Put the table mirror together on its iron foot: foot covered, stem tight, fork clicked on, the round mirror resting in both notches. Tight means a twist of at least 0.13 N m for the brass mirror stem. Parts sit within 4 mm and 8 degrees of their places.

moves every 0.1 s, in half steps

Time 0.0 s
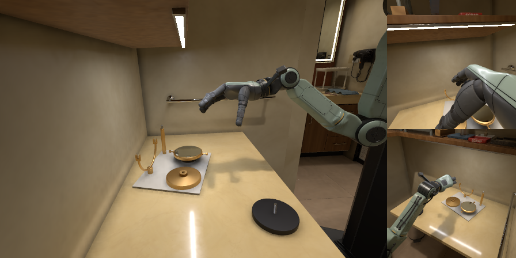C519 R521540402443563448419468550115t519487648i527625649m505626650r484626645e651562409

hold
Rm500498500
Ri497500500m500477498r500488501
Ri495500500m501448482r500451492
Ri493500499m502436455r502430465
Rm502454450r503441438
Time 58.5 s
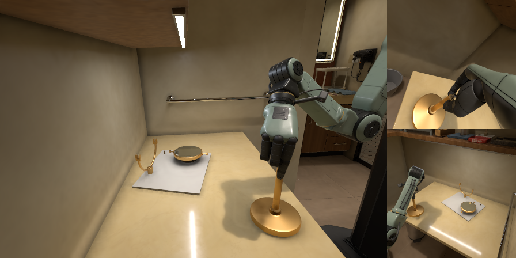C519 R554566357498600498456497410008t521536649i521573652m508553585r487549575e636555402

Rt497497499i504503499
Rt490501500i509499500
Rt486506500i513495500
Rt487508500i512493500
Rt494508500i505492499
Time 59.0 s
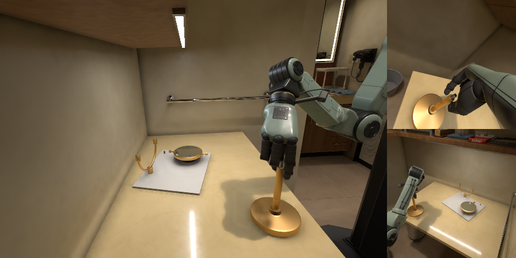C519 R554566357498600498456497410002t505540649i536569651m508553585r487549575e636555402

Rt502509499i498491498
Rt508510499i494490498
Rt510506500
Rt509505500
Rt509505499i496495497
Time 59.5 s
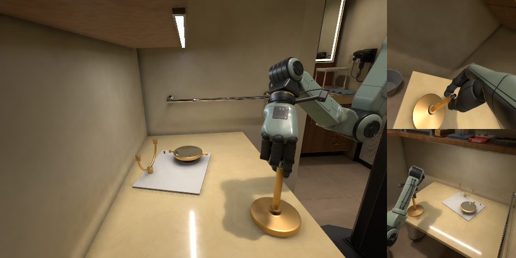C519 R554566357498600498456497410000t508544649i533564651m508553585r487549575e636555402

Rt510506498
Rt511506498i495495497
Rt511507498i495494497
Rt511507498i494493497
Rt511509497i495492497
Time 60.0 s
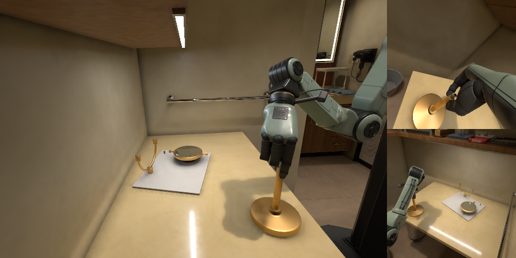C519 R554566357498600498456497410003t515540649i525570651m508553585r487549575e636555402

hold
Rt505499500i498500500
Rt503497500i498502500
Rt502495500i499504500
Rt499497500i501503500
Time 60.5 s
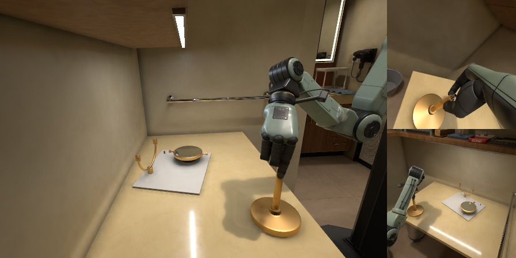C519 R554566357498600498456497410009t521535649i521573651m508553585r487549575e636555402

Rt493499500i507501500
Rt487504500i512497500
Rt485508500i513493500
Rt491509499i508492499
Rt499509499i501492499
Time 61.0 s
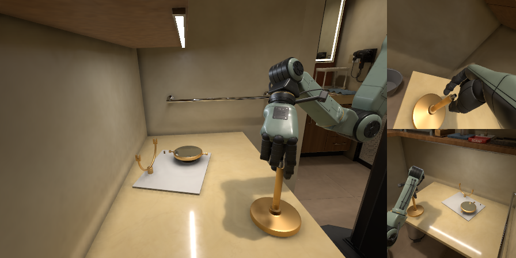C519 R554566357498600498456497410000t505542649i536567651m508553585r487549575e636555402

Rt507509499i496490498
Rt509509499i494490497
Rt509505500i495494498
Rt509505500
Rt510505499i496495498
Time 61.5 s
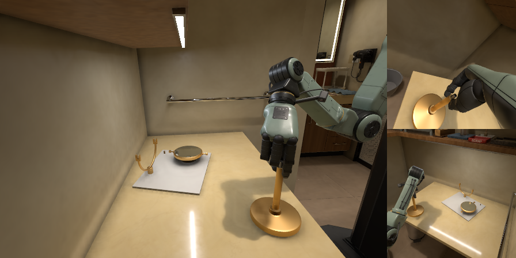C519 R554566357498600498456497410000t508544649i532565651m508553585r487549575e636555402

Rt511505498i496495497
Rt512506498i495494497
Rt511507498i494493497
Rt511508498i495492497
Rt510509497i496491497
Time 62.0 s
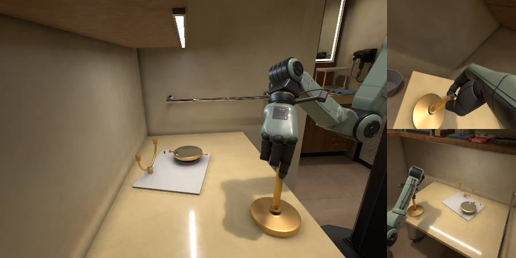C519 R554566357498600498456497410003t516539649i524570651m508553585r487549575e636555402

Rt509510497
Rt504499500i498501500
Rt502496500i499504500
Rt500495500i500504500
Rt495497499i504502499
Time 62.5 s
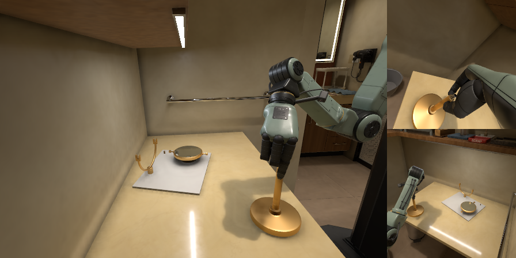C519 R554566357498600498456497410010t520535649i521574651m508553585r487549575e636555402

Rt489501500i510499500
Rt486506500i514495500
Rt488508500i511493500
Rt496509500i504492499
Rt504510499i497491498
